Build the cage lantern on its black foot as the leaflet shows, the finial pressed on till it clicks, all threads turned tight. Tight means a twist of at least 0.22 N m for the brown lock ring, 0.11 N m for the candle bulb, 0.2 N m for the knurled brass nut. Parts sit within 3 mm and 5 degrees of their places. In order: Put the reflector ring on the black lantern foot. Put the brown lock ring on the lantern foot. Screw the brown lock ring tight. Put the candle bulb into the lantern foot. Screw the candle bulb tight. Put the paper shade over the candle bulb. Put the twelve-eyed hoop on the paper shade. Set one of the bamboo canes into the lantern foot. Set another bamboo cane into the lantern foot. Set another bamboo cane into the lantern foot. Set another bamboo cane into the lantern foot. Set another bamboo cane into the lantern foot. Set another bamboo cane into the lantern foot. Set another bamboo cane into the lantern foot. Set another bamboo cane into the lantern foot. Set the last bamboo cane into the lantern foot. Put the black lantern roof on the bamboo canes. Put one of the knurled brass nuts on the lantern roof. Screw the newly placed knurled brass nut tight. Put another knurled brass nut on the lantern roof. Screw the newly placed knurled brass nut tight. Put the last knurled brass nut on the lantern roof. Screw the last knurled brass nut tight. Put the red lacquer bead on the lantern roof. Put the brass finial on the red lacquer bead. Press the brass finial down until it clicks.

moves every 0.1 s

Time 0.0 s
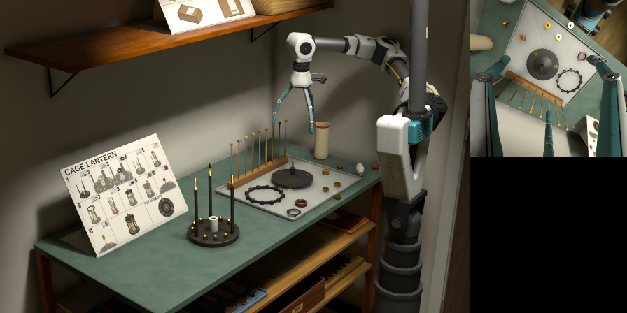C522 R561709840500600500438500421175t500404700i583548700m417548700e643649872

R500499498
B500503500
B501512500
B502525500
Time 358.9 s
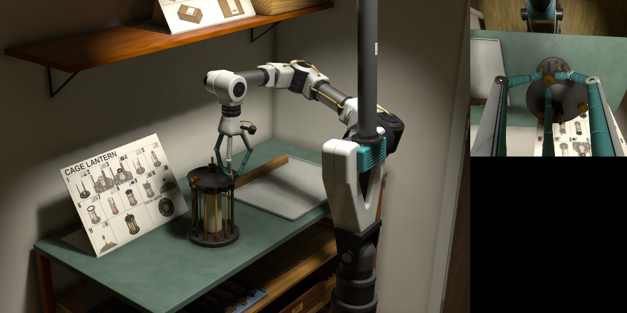C522 R498716738501600500407501462031t500477700i519511699m481510699e556654803

hold
Rt500503500i498499500m502500501
Rt500505500i496498500m504499501
Rt500505500i496498500m504498500
Rt500505500i496498500m505497500
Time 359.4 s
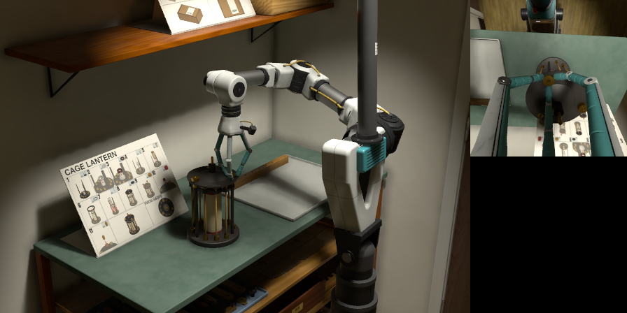C522 R498716738501600500407501463023t500482700i516509700m485509700e556654803

Rt500501500i499500500m505497500
hold
Rt500506498i494496498m505497498
Rt500514495i485491494m513492494
R500499499500504500500t500517494i480488492m518490492
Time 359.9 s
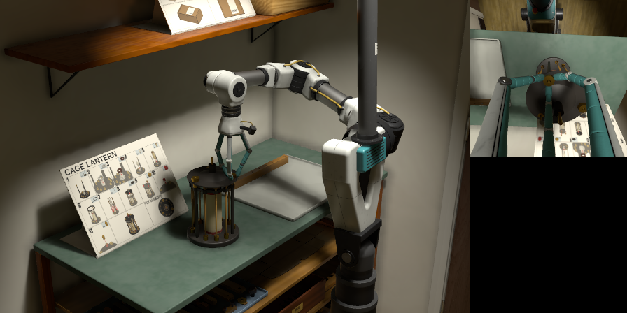C522 R498717738501600500407501463019t500484699i515509699m488507699e556654803

R500499499500523500500
R501499499500546500500t500515495i482488493m516489493
R501499499500563500500e507489502
R502499499500571500500i481489493m515488493
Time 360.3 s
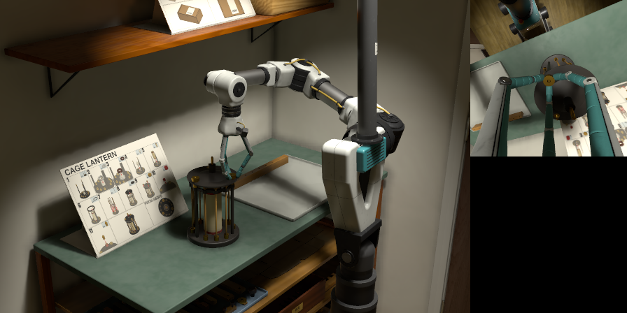C522 R498717738501600500401501511018t500484699i515508699m489508699e557653803

R502499499500574500500
R502499499500575500500t500516495i480489492m516487492
R502499499500575500500i479488492e508485500
R502499498500575500500m517486492
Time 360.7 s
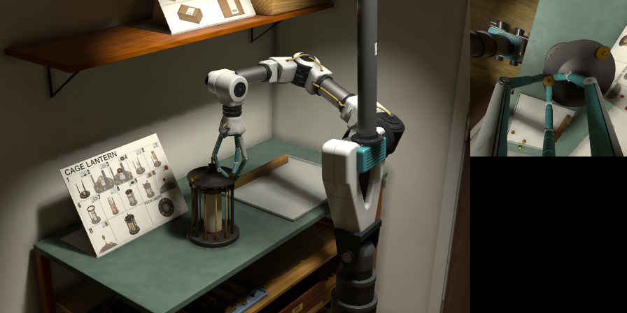C522 R498717738500600499434501575018t500484699i515508699m489508699e559648803

R502499498501575500500t500517494i478488491
R502499498501575500500t500520493i476487490m519485490e507482497
R501499498500575500500i475487490m520484490
R501499498500574500500t500521492i474485488m521483489
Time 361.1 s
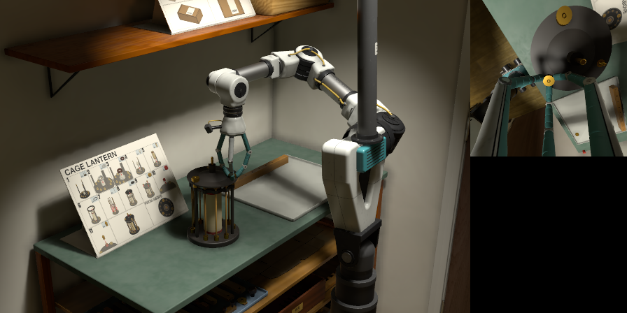C522 R499717738500600500513500599017t500484699i515508699m489507699e561642801

R501499498500574500500e507479494
R501499497500574500500i474486489
R501498497501575500500
R500498497501575500500
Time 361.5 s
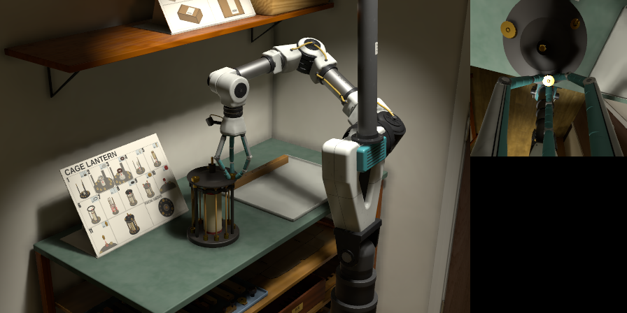C522 R499717737499600500582501557017t500484699i515508699m489507699e563635799

R500499498500575500500e505479489
R500498498500571500500
R500498499500552500500m520482489
hold
